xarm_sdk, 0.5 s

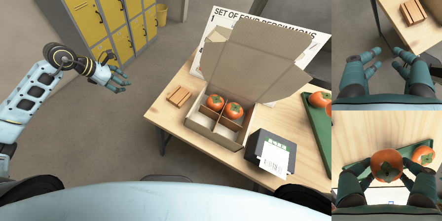R 376 -605 131, 3 -1 -100, 87 -48 3, 58, tips 19 -37 131, 19 37 131, -19 34 131, -19 -33 131. L 499 188 106, 30 -54 -79, -87 -49 0, 23, tips 19 20 131, 19 -19 131, -19 -20 131, -19 20 131. Base. Camera 120 0 525, 51 2 -86, 3 -100 0
right.set_servo_cartesian([375.8, -604.9, 130.7, 178.3, -0.4, 61.0])
right.set_gripper_position(439)
right.move_thumb(18.8, -36.7, 130.9)
right.move_index(18.6, 37.2, 130.9)
right.move_middle(-18.6, 33.5, 130.8)
right.move_ring(-18.6, -32.8, 130.8)
left.set_servo_cartesian([498.9, 188.2, 106.2, 179.9, -37.9, -60.5])
left.set_gripper_position(178)
left.move_thumb(18.6, 20.2, 131.0)
left.move_index(18.6, -19.5, 130.7)
left.move_middle(-18.6, -20.2, 131.4)
left.move_ring(-18.6, 20.0, 130.9)
base.move(0.0, 0.0, 0.0)

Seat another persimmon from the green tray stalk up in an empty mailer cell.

right.set_servo_cartesian([328.1, -472.8, 135.3, 178.8, -0.1, 60.8])
right.set_gripper_position(329)
right.move_thumb(18.6, -30.3, 130.3)
right.move_index(18.6, 25.9, 129.4)
right.move_middle(-18.6, 25.9, 129.5)
right.move_ring(-18.6, -26.0, 129.5)
left.set_servo_cartesian([499.2, 188.5, 105.9, 179.9, -38.0, -60.4])
left.set_gripper_position(180)
left.move_thumb(18.6, 19.5, 131.0)
left.move_index(18.6, -19.6, 130.6)
left.move_middle(-18.6, -20.3, 131.3)
left.move_ring(-18.6, 19.7, 130.9)
base.move(0.1, 0.0, 0.0)
